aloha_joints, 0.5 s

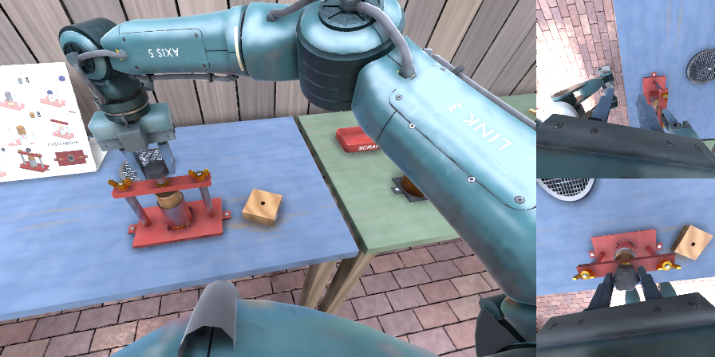R joints 108 -15 -105 55 -64 85 61, 466 136 1029, -1 -1 -100, 10 -99 1, 43. L joints 120 69 -86 116 -64 114 -57, 340 306 1157, -1 -1 -100, 94 -34 -1, 40. Torso joints 396. Base. Camera 109 -15 1327, 70 -13 -71, -18 -98 0
[2.099, 1.205, -1.507, 2.016, -1.118, 1.982, -1.003, 0.36, 1.884, -0.263, -1.834, 0.962, -1.123, 1.482, 1.060, 0.39, 0.396, 0.000, 0.000, 0.000]

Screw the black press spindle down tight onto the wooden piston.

[2.099, 1.205, -1.507, 2.016, -1.118, 1.982, -1.003, 0.36, 1.887, -0.264, -1.837, 0.969, -1.127, 1.478, 1.182, 0.50, 0.396, 0.000, 0.000, 0.000]
